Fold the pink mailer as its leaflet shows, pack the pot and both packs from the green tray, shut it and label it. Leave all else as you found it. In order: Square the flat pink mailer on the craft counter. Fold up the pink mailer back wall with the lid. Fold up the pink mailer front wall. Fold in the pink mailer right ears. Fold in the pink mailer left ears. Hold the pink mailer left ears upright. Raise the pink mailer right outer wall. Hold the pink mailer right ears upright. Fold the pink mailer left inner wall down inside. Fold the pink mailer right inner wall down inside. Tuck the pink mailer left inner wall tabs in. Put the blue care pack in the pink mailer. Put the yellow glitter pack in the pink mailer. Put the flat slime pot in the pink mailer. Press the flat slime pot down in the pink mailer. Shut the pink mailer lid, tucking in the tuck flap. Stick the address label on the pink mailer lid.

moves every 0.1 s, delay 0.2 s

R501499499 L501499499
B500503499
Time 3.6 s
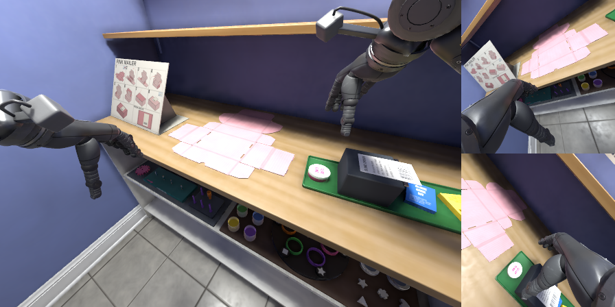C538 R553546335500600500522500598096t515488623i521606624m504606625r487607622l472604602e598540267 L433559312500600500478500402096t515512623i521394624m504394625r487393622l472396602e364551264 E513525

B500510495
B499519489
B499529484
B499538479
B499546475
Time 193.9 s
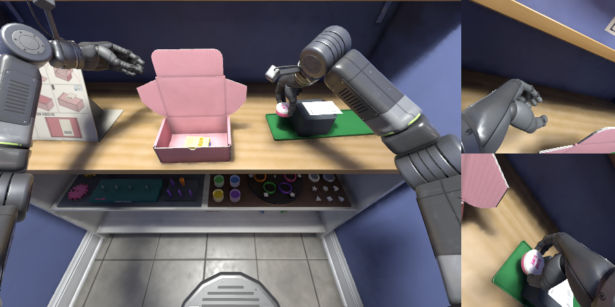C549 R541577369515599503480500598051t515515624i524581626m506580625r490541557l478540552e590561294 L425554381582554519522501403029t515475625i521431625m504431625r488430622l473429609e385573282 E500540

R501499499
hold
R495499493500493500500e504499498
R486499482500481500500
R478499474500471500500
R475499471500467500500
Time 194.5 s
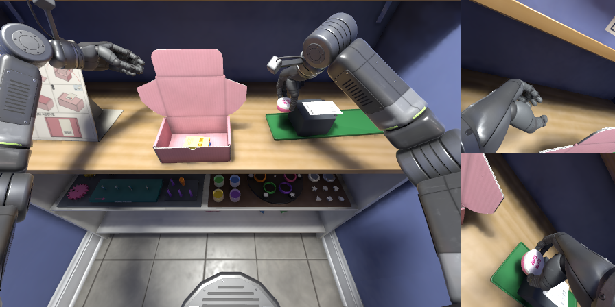C549 R539576367515599504473500596051t515515624i524581626m506580625r490543556l478542551e592561293 L425554381582554519522501403029t515475625i521431625m504431625r488430622l473429609e385573282 E500540

R475499471500467500500
R475499471500467500500
R476499471500468501500
R476499472499468501500
R474498473499467500500
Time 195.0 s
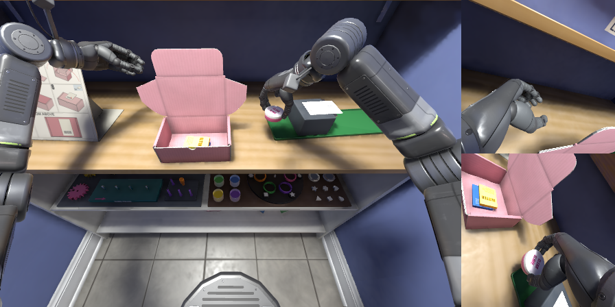C549 R526576354511599512425500566051t515515624i524581626m506580625r490543556l478542551e594565291 L425554381582554519523501403029t515475625i521431625m504431625r488430622l473429609e385573282 E500540

R471499476500468500500
R464500481500474501500
R456500487500485501500e472498515
R448499494e464493518
R441499499500499500500
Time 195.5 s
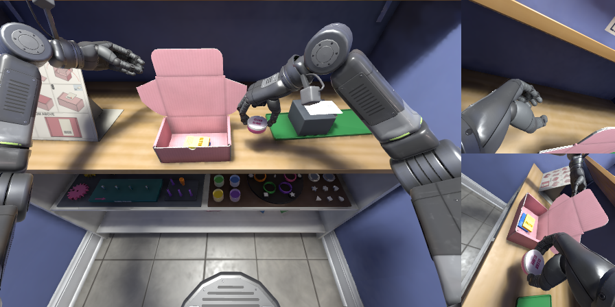C549 R509577342503599516402500520051t515515624i524581626m506580625r490543556l478542551e586567295 L425554381582554519523501403029t515475625i521431625m504431625r488430622l473429609e385573282 E500540

R436500501
R434501502
R441505503
R455512504
R472521504
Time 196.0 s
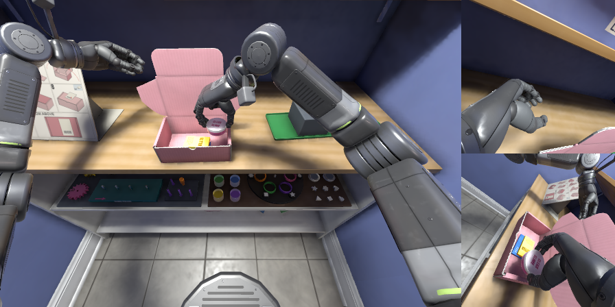C549 R478577342503599515402500518051t515515624i524581626m506580625r490543556l478542551e561563303 L425554381582554519523501403029t515475625i521431625m504431625r488430622l473429609e385572282 E500540

R488529504
R498530503
R501525501
R501515500
R501506499
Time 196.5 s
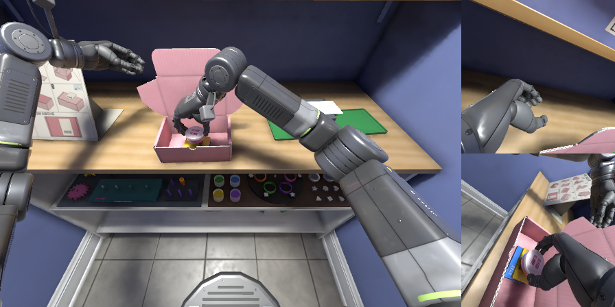C549 R467590345503599515402500518051t515515624i524581626m506580625r490543556l478542551e555569303 L425554381582554519523501403029t515475625i521431625m504431625r488430622l473429609e386572282 E500540

hold
hold
hold
Rt501507500i500497500m500496500 L502502498
Rt500499500i500499500m500499500 L502506497
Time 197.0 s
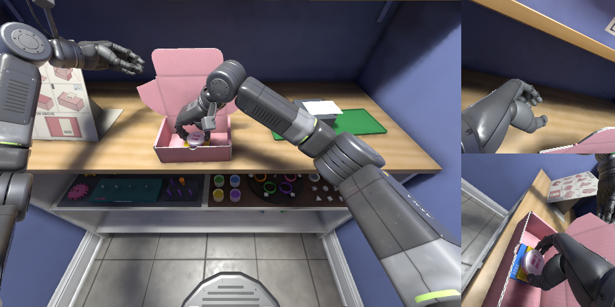C549 R467593345503599516402500518051t515515624i524581626m506580625r490543556l478542551e556571302 L425554381582554519523501403029t515475625i521431625m504431625r488430622l473429609e386572282 E500540

Ri500501500m500501500 L502508497
L502508497
R501498499t500501500i500502500m500501500 L502508497
Rt500500499i500501500m500501500 L502508497499500500500e497503496
R500500499499498500500t500493500i500506500m500506500r500499502l500499501 L502508497
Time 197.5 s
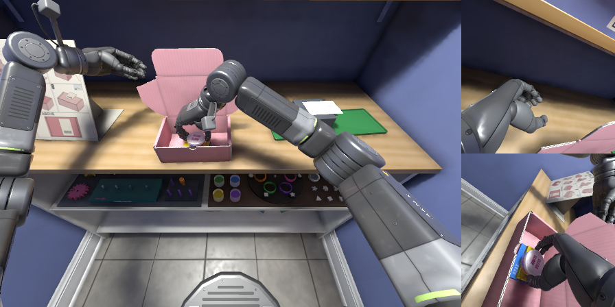C549 R467593345503599516402500518055t515513624i524583626m506581626r490543556l478542551e556571302 L426558380582554519523501403029t515475625i521431625m504431625r488430622l473429609e385575281 E500540

R500501500498496500500t500495500i500503500m500503500r500498504l500499503e498497500 L502508497
R501502501498495500500t500492501i500507500m500507500r500499504 L503508497
R502502501499495500500t500498500i500502500m500502500l501499506 L503508496
R501505500499495500500t500494500i500507500m500507500r500499505 L502508497
R501506500499496501500t500490500i500511500m500511500r500499505l500500503 L501507497
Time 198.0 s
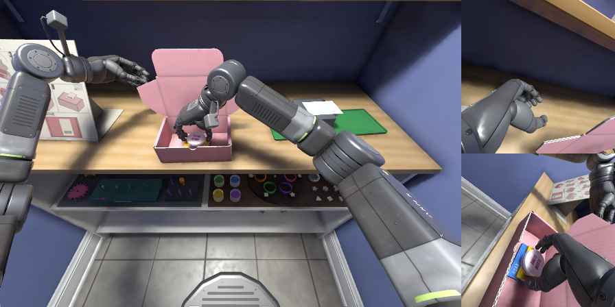C549 R467594345502599513401500512069t515505625i524590626m507588626r490542560l478540555e555570303 L427564379582554519522500403029t515475625i521431625m504431625r488430622l473429609e383578278 E500540

R501511501499497501500t500485499i500513499m500516499r500499505l500500502 L502508497499500500500
R501515501t500487498m500513499r500500502 L503508497
R501518501i500506499r500500501l501499502 L503508497
R501517501 L502508495t500502500i500498500m500498500r500498500l500498500
R501511500 L502503486503503499500
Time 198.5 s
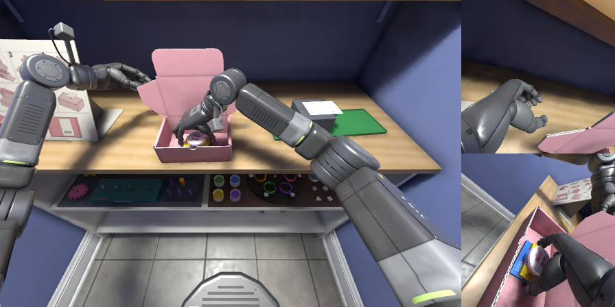C549 R467601346501599512400500508096t515489623i524604625m507605625r490540566l478540559e554574302 L427568378582554518523499403029t515475625i521431625m504431625r488430622l473429609e383580277 E500540

Rr500500501 L502498477505506498500t500503500i500497500m500498500r500498500l500497500
Rm499501501 L502497472506507498500t500503500i500497500m500498500r500498500l500497500
Rt501499500m499502501 L504497472507507498500t500503500m500498500r500498500
Rr500500502 L510498474506510496500t500508500i500494500m500494500r500494500l500494500
L517500476504515494500t500505500i500498500m500498500r500498500l500498500
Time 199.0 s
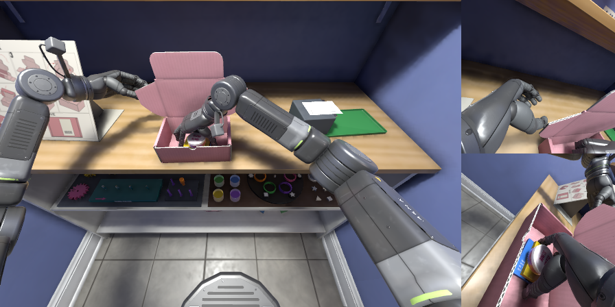C549 R467602347499599513400498507096t515488623i524605625m507605625r490540565l479539560e554575302 L428569368585551516515506401035t515477624i521427625m504428625r488427622l473425609e378585269 E500540

Rt501500500i500502499 L525501485497522494500t501510500i500495500m500495500r500495500l500495500
Rm500503500 L532501493490526496500t501507500i500499500m500499500r500498500l500499500
L534499498488518498500t502508500
Ri500504499r500499502 L532497500490505499500t503498500i500502500m500503500r500503500l500504500
L528498501494495500500t503495500i500504500m500505500r500505500l500506500
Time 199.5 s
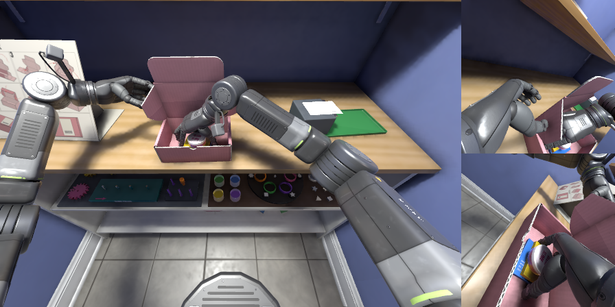C549 R467602347499599513400498507096t515487623i524604625m507606625r490540566l479539560e555575302 L440569361589543483482499402047t512485624i521423625m504423625r488422622l473420609e385586276 E500540

Rt500502500 L526498502497491500500t502491500i500507500m500507500r500507500
Rt501503500 L520500503499491500500t502501500i500509500l500505500
Rt501504501i500499501 L513500504500491500500i500506500m500507500r500507500l500507500
Rt501504501m500500501r500501501 L508499504500491501500i500504500l500505500
L507499504500492501500i500506500m500507500r500507500l500506500
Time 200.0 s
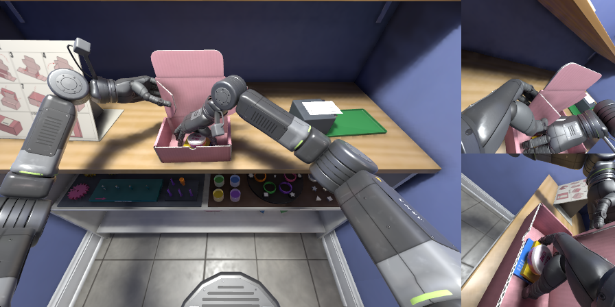C549 R467602347499599513400498508096t515489622i524608624m506608625r490539567l479539560e554575302 L450569362590542491493493400037t514484624i521432625m504431625r488430622l473429609e386587276 E500540

L506499503500494500500i500509500m500505500r500505500l500505500e497498499
L504499503i500504500m500505500r500505500
Rr499500500 L502499502500498500500i500505500m500505500r500505500l500505500
Rm500499500 L503498502i500505500m500505500r500505500l500505500
Lm500505500r500505500
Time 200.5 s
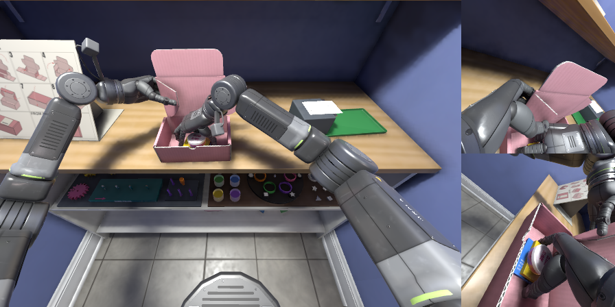C549 R467602347499599513400498508096t515489623i524605625m506608625r490540567l479539560e554575302 L452569364591542499502493400031t515485624i521440625m504440626r488439622l473436609e385587276 E500540

Ri500502499m501498500 Li500505500m500506500r500505500l500505500
L501499500i500505500m500506500r500505500l500505500
Li500505500m500505500r500505500l500505500
Ri500503499r501500499 Lt501484499i500504498m500502498r500505500l500506500
L501499499t502473495i499508496m500503497
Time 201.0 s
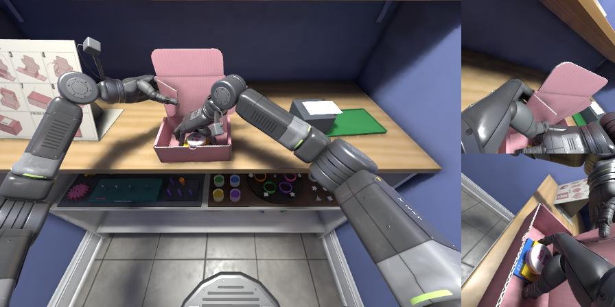C549 R467602347499599513400498508096t516489623i524604625m506607625r489540567l479539560e554575302 L453569365591542499502493400024t515486624i521447626m504447626r487447622l473444609e385587276 E500540

Rt500504501i500503499m501497501r501501499 L499499497500502500500t503468492i499510494m500504496r501505498
L496499496500504500500t501485496i499507497m500503498
L494498495500505500500t500503501i500501500m500500501r500501499l500499500
Ri500499501r499500501 L493498495500506500500t499509502i500500501r499500500
Rm500495502 L493498495500506500500t499509501i501499501m500499501r500499500l500498500
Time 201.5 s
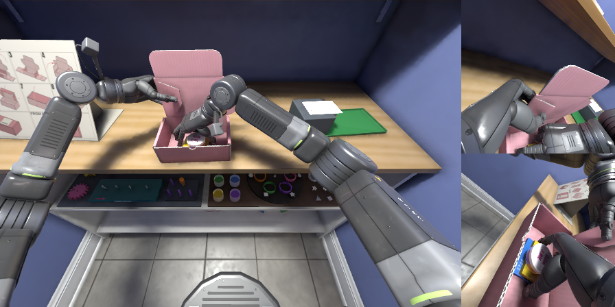C549 R467602347500599512400499508096t515490623i524607624m507608625r491541566l479539560e554575302 L452569363591542495498493400007t516471623i520450624m504448624r488449622l473448609e385587276 E500540

L494499495500506500500t500503500i500502500m500502500r500502500l500501500
Rm500495502 L491499495500506500500t500500499i500502500m500501500r500502500l500501500
Rm500494501 L487499496500507500500t500501500i500500499m500500499r500500499l500499500
Rt502503500 L484499497500508500500t500507500i500491499m500493499r500495500l500491500
Rm499494501 L484498496500506501500t500501500i500492499r500494500l500494500
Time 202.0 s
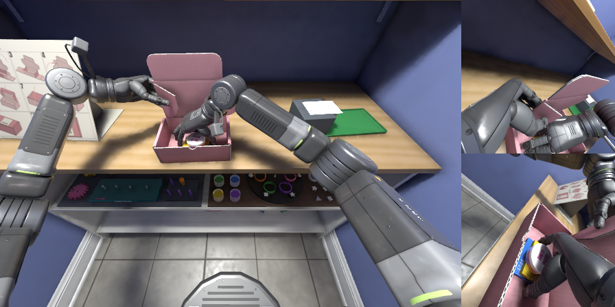C549 R467602347499599513400498508096t515490623i524606624m507608625r490541566l479539560e554575302 L447569361590542485487494401017t515480624i521448626m504447626r487447623l473448609e385586277 E500540

Rt502503501m499494501 L482493492502498507500t501505500i500484499m501487499r500490499l498490500
Rm499493501 L478489487505490513500t501500500i500490500m500491500r501491498l500493500
L477487484506486515500t500505501i500488501m500488501r501485499l500486500
Rm500493502 L479488485505486514500t500509500i500488501m500487501r501484500l500486500
L488491491503491510500t500514500i500485500m500484500l500481500
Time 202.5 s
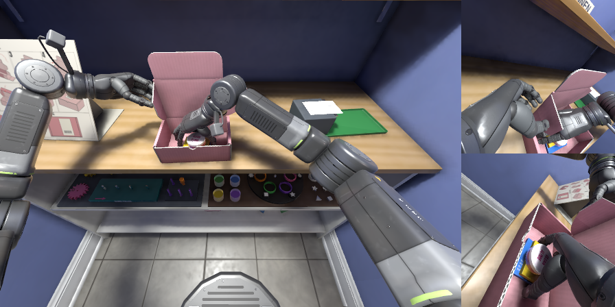C549 R467602347499599513400499507096t515489623i524606624m506607625r490541566l479539560e554575302 L436566357584554493494497400038t515485624i521432625m504432625r487433621l472434609e378581271 E500540

Rm500493502r501499500 Lt500509500i500489500r500488500
Rt503503501 L501499500t500503500l501492500
L501499500500500500500t500498500m500498500l501497500
Rt503502500 Lt500496500
Rm500492501r499501500 L501499499t500496500
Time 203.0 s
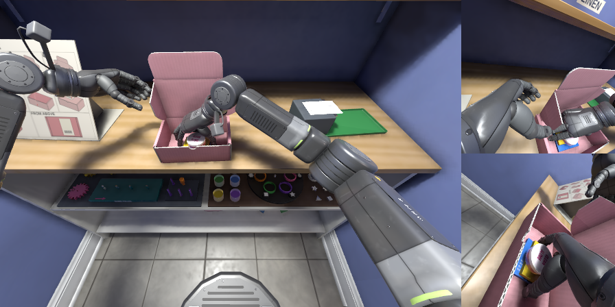C549 R467602347499599513400498507096t515490623i524606624m506607625r491540566l479539560e554575302 L433565355579562502502500400064t515496624i521417625m504416625r488416622l473414610e374579268 E500540

R503503500 L497498497501503504500t500495500
R503497500 L489494492501508513500
R502490499 L484492487502514520500t500498500i500499500m500499500
R502482498t499499501m500495501 L485493483503517522500
R501475496t498497500m500503499 L489496480504520520500t500501500i500498500m500498500r500499500l500498500
R501470496t498497500m500506499 L494500477506522517500
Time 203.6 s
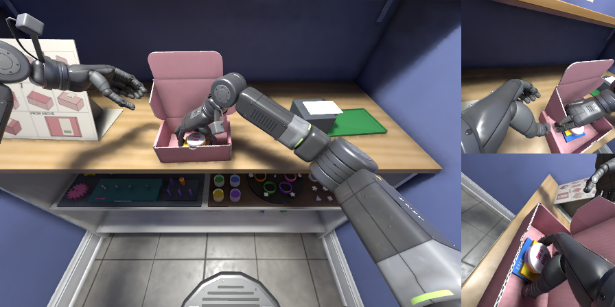C549 R467600347500599512400499508096t518492623i524606624m506600626r490540566l479539560e554573302 L427563351565576493489501401060t515491624i521416625m504416625r488415622l473414610e374572269 E500540

R500466495m500506499 L498503476507524515500t500502500i500498500m500498500r500497500l500498500
R500465495 L500505475507525514500t500502500r500498500
R501465495 L500505475506525514500t500503500i500498500m500498500r500497500l500498499
R502465496 L500505474506525514500i500498500
R506469496499503500500t499505501i500495501m500495500e501479502 L504504477507522513500t500504500i500496500m500496500r500497500l499496499
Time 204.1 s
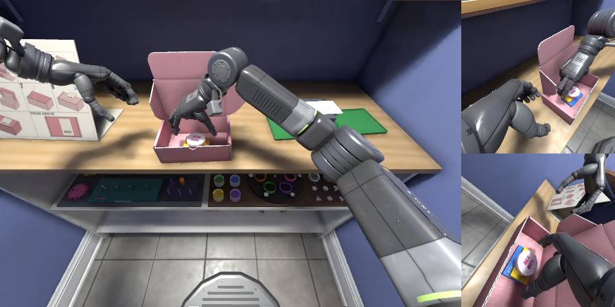C549 R467584345500599512400500508096t516488623i524606624m506606625r490540566l479539560e553564304 L423566340535592483449503414064t515492624i521414625m504414625r488413622l473412610e373569270 E500540

R515475497497508501500t499509502i500494502m500498500r500500499l500500499 L512504482510518511500m500497500
R524482497495512502500t500505501i500495501 L519503487511514509500t500504500i500496500m500496500r500496500l499494498
R528485498494514502500t500506500i500494500m500495500 L522502489511512508500t500503500i500497500m500497500
R528486498494515502500t500509500i500490500m500489500 L522502489512512508500t500504500i500496500m500496500r500496500l500496498
R527485497495515502500t500504500i500495500m500488500r500500501l500500501 L521502488512512507500m500497500r500497500l500497499e500501499
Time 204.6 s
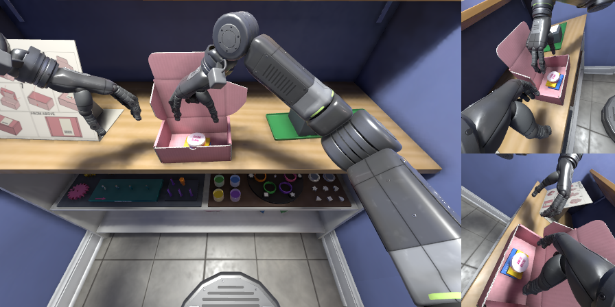C549 R474571344500600507402499520092t515495625i524600626m506603625r490540566l479539559e559558304 L427568331510599491424502435073t515497624i521409625m504409625r487408622l472408608e373570270 E500540

R526485497495514502500t500506500i500494500m500488500 L520503489511512507500t500504500i500496500m500496500r500496500l500496498e500501500
R526485497495513502500t500504500i500496500m500494500 L521503489511512507500t500504500i500497500m500496500r500496500
R527486497494514503500t500509500i500491500m500493500 L522503491512513508500t500504500i500496500m500496500r500496500l499495498
R527485497494514503500t500511500i500489500m500495500 L523502494512513508500t500503500i500497500m500496500r500496500l499495498
R527485499494514502500t500511500i500489500m500491500 L524503497510511506500t500504500i500496500m500496500r500496500l499494497
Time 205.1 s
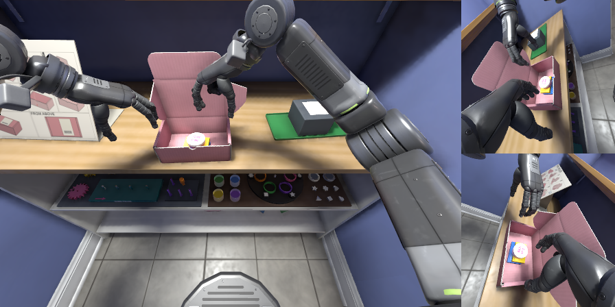C549 R487564342497600498410498544069t515504625i523589625m506588625r490540566l478539560e570557302 L437570326497599511411502454085t515503624i521403625m504403625r487403622l473405607e374571270 E500540

R525484501494514502500t500510500i500489500m500488500 L524503501508508504500
R523485504493516505500t500509500i500495500m500489500 L524504506505505503500t500503500i500497500m500497500r500497500
R521485509491519510500t500502500i500495500m500495500 L526503510504504502500
R519486514490522516500t500503500i500497500m500498500 L528503513503503501500t500502499i500498499m500497500r500497500l500496498
R516486517489523519500t500503499m500498499r500500499l501500499 L529504515503503500500
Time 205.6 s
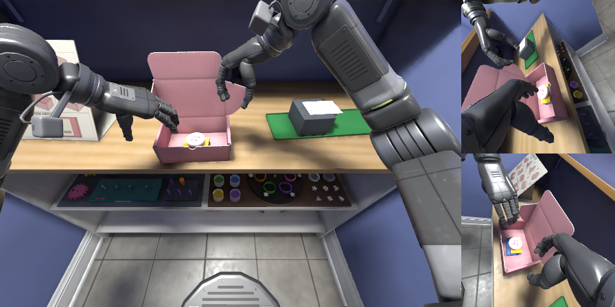C549 R499557343488599489426499567039t515519625i523575626m506573625r490540566l478539560e578555300 L448572328491596526405500469096t515508624i522397625m504398625r487397622l472401605e380572277 E500540

R515486519488524519500t501511498i500495499m500494499r500500497l501500498 L528505517503502500500t500503499i500498499m500497500r500498500l500496498
R514486521488524519500t500501500i500499500m500499500r500500499l501500500e512506494 L526506517503502501500
R512488523489525520500i500501500m500501501r500500501 L523507517503503501500i500494498r500498500l500498499
R511493527490525520500l500500501 L518510516
R508500533492524519500t500500501i500499500m500500501 L512513515502501500500
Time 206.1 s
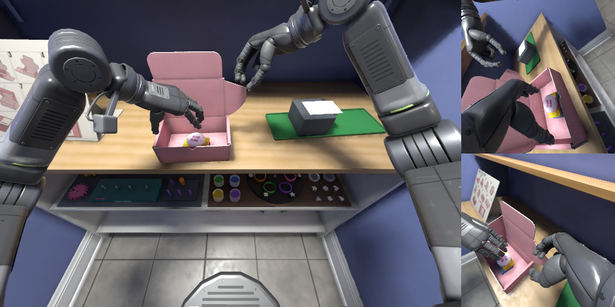C549 R505549353450585483461496592030t515525624i523570625m506569625r490540565l479539559e585559297 L462575337491595531404500473096t514512623i521400626m504394625r487394622l472396603e390574286 E500540

R506506541496524518500t500501500m500499500 L507515513i500497499
R503512546498524517500t500502500i500499500 L503517512
R502516550499524517500t500502500i500499500m500498500 L501519513
R500514541500519513500i500499500m500499500 L500516511
R500508522500510507500t500501500 L500508505
